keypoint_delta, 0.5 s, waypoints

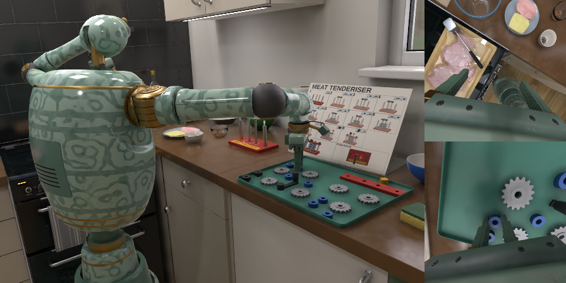R 266 428 1139, 0 100 0, -38 -1 -93, 25. L -452 162 1549, 18 96 23, 78 0 -62, 110. Base. Camera 446, -2 27 96, 100 6 0

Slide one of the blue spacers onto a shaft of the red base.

R490451529498499496501499505 B500500500
